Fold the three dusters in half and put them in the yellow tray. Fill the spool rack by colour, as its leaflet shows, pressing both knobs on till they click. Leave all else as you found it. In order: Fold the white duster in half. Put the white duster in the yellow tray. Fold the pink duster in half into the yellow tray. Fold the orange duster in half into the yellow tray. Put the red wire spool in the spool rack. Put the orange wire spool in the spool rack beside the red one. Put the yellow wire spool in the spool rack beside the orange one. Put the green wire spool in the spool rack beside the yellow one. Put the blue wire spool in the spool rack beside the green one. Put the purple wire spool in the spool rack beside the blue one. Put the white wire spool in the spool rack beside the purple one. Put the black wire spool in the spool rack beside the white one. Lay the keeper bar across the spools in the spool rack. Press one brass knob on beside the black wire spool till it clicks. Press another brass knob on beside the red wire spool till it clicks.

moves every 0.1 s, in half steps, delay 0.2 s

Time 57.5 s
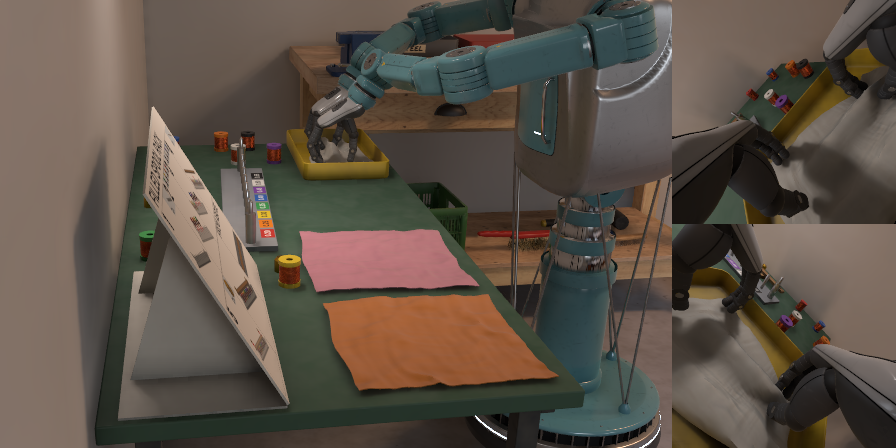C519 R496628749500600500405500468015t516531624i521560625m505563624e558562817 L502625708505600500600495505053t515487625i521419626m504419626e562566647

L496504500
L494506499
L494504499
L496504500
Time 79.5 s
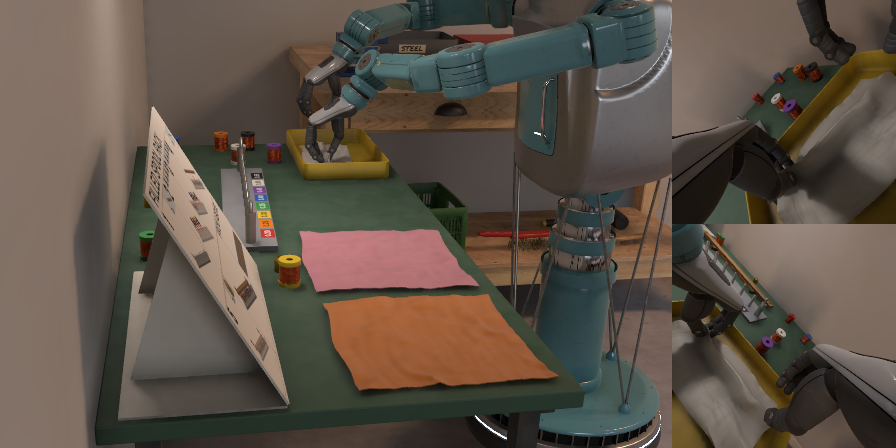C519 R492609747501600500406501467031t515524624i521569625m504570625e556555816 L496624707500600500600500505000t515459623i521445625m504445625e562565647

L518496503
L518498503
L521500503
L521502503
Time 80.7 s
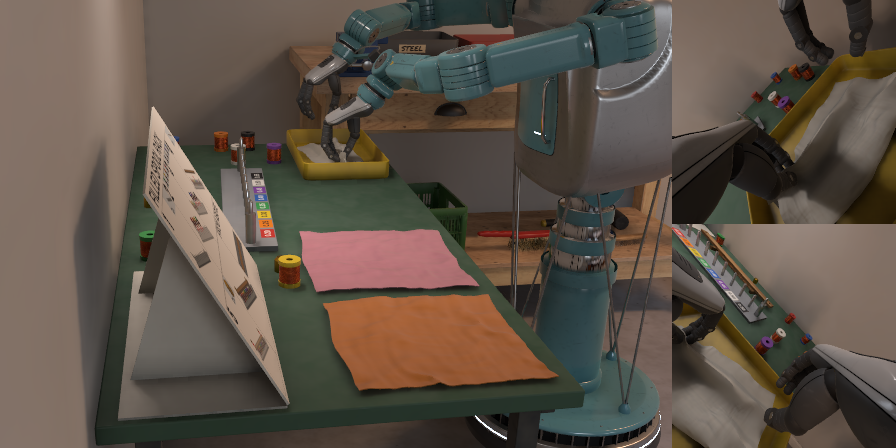C519 R492609748501600500406501467031t515524624i521569625m504570625e556555816 L505624708500600500600500506000t515459623i521445625m504445625e562565644

L496500500t501496499i500503499m501501499
L492500498t500504500i500496500m500494500
L490500499t500514502i500488501m500487501
L490500499t500517502i500486501m500486501
L493500500t500513501
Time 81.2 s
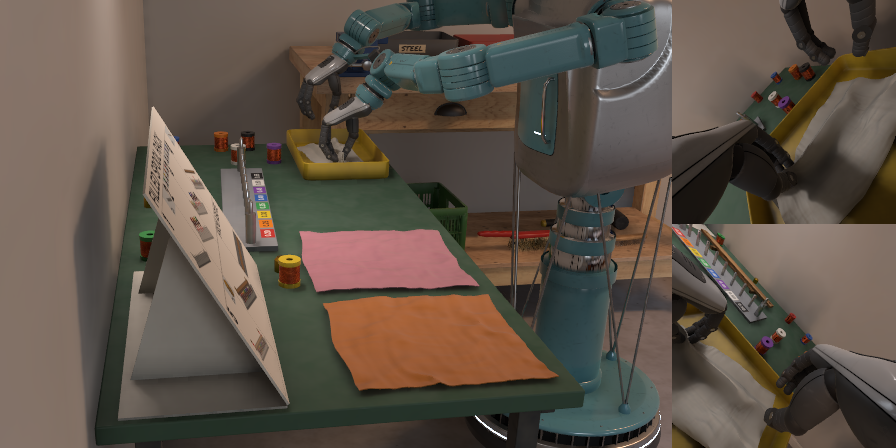C519 R492609748501600500406501467031t515524624i521569625m504570625e556555816 L504624708500600500600500506003t515461623i521443624m504442625e562565644

L494500499
L496498498
L494494499
L496490500
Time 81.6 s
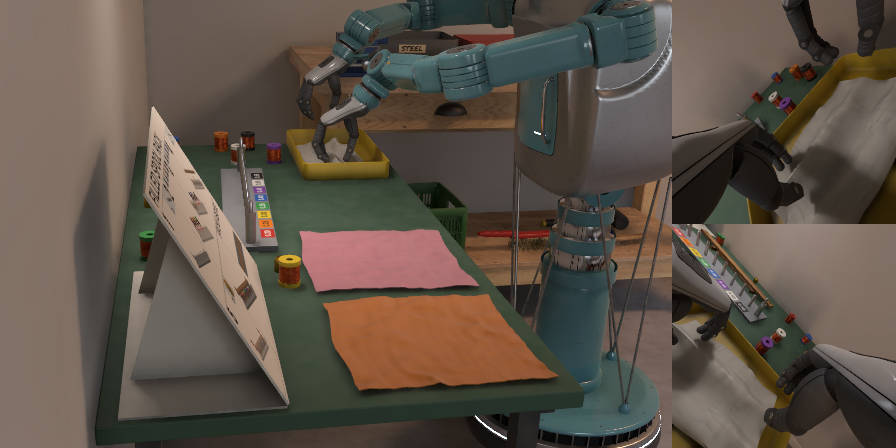C519 R492609748501600500406501467031t515524624i521569625m504570625e556555816 L502624708500600500600500506030t515476624i521431626m504430626e562565645

L498488501
L500482500
L499478498
L500472500
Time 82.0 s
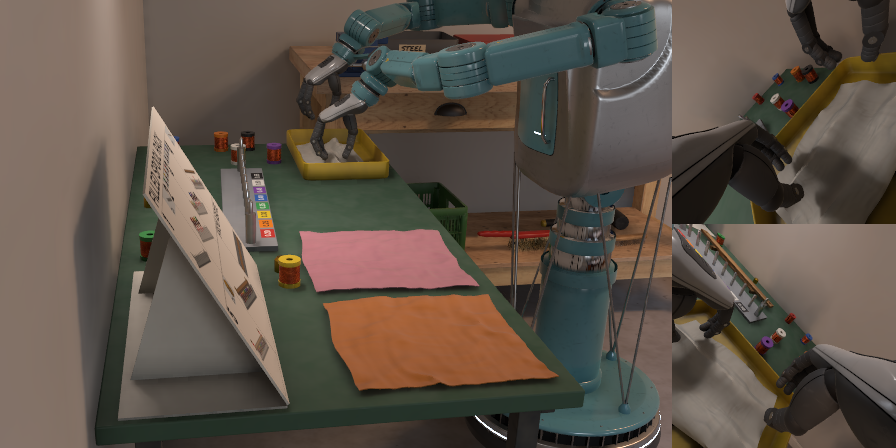C519 R492609748501600500406501467031t515524624i521569625m504570625e556555816 L502621708500600500600500505031t515476624i521430626m504430626e562564645

L503468501
L503466501
L504468500
L504472500
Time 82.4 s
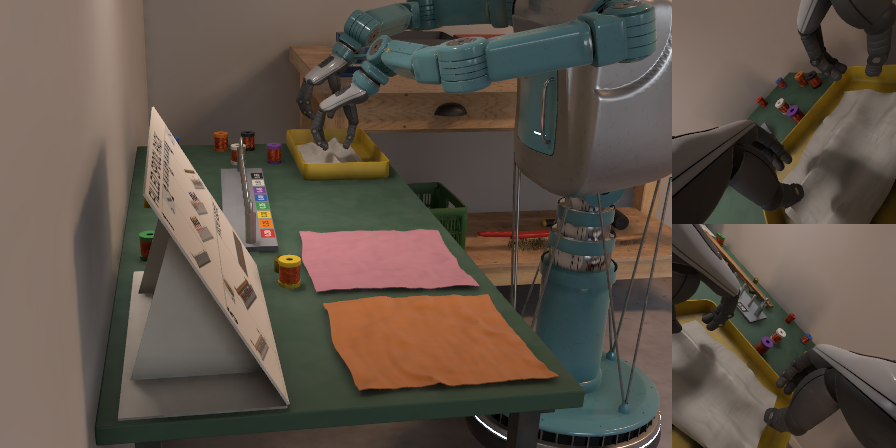C519 R492609748501600500406501467031t515524624i521569625m504570625e556555816 L502615708500600500600500506031t515476624i521430626m504430626e561561644

L504476500
L503482501
L501488502
hold
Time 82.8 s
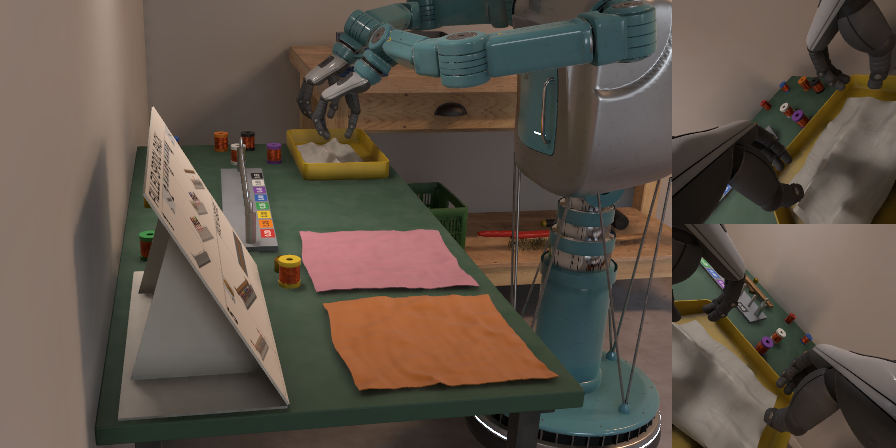C519 R492609748501600500406501467031t515524624i521569625m504570625e556555816 L503610708500600500600500505031t515476624i521430626m504430626e561559643

hold
hold
L499506498t500505500i500495500m500495500e499496498
L500512496502498499500t500509500i500491500m500492500
L500520493
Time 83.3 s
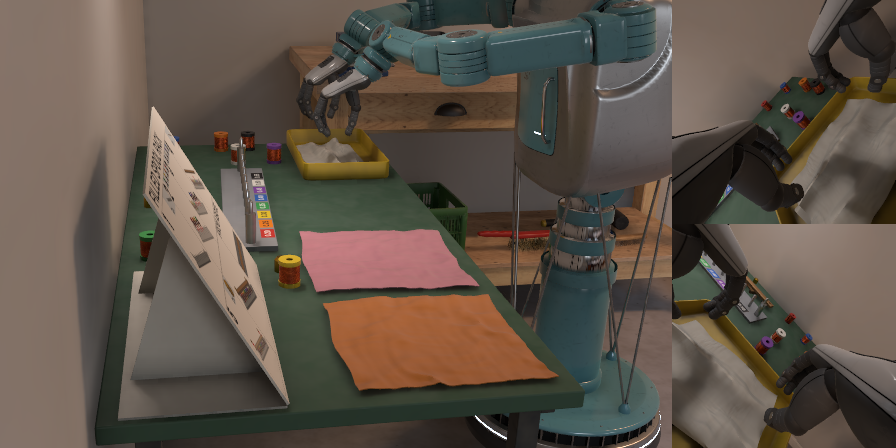C519 R492609748501600500406501467031t515524624i521569625m504570625e556555816 L503609708500600500600500505031t515476624i521430626m504430626e561558643

L499528491501498497500
L499536491501496497500
L499540491501496497500
L500540493
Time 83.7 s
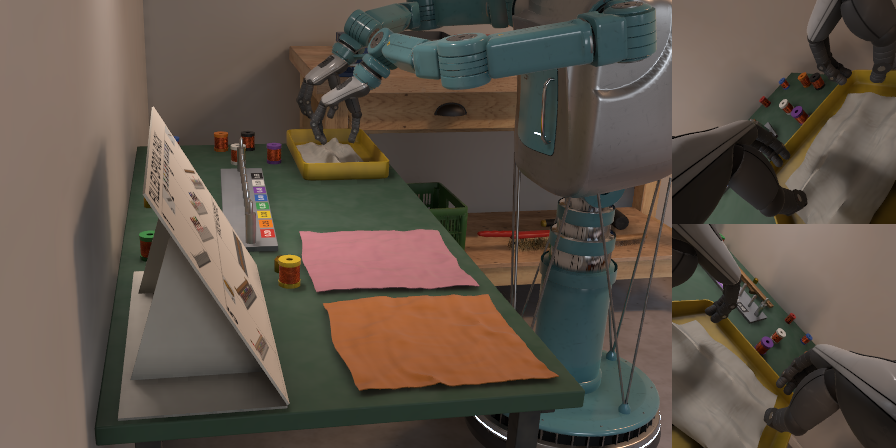C519 R492609747501600500406501467031t515524624i521569625m504570625e556555816 L503613706502600500600498507048t515484624i521422626m504422626e561559642

L500538496
L499534498
L500530500
L500522500
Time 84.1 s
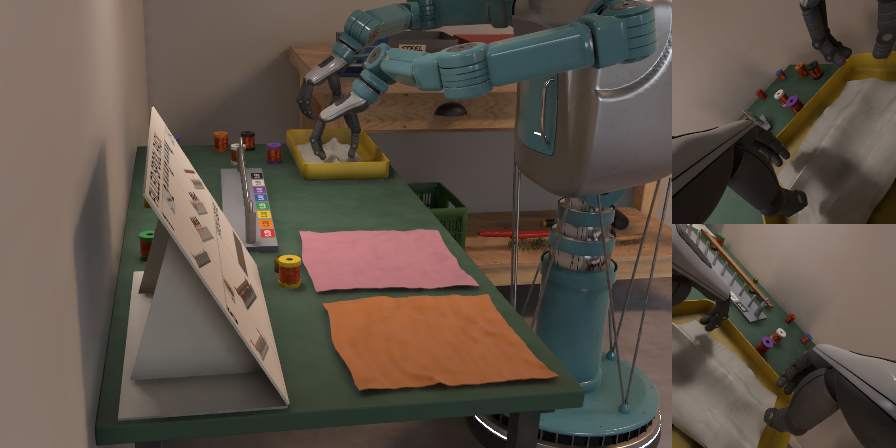C519 R492609747501600500406501467031t515524624i521569625m504570625e556555816 L503622705502600501600498508048t515485624i521421626m504422626e562564642

L501514502
hold
L500502500
hold
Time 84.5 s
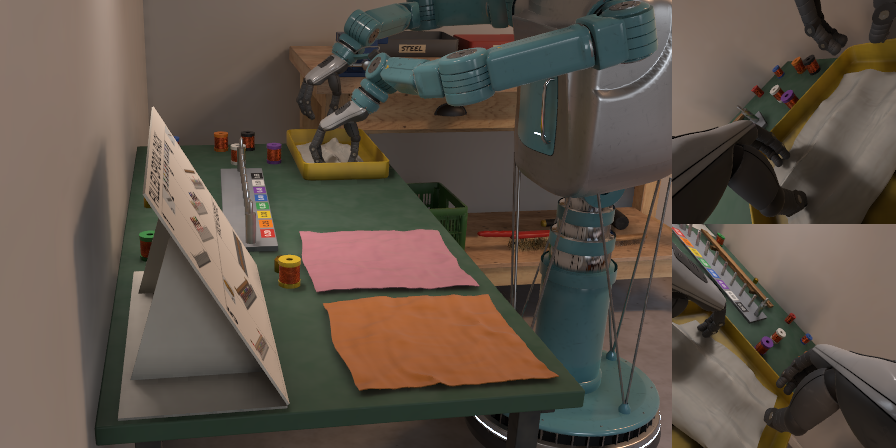C519 R492609748501600500406501467031t515524624i521569625m504570625e556555816 L503626705502600501600498508048t515485624i521421626m504422626e562566643

hold
L500502500
L500504500
L500508500
L500508500
L500508500
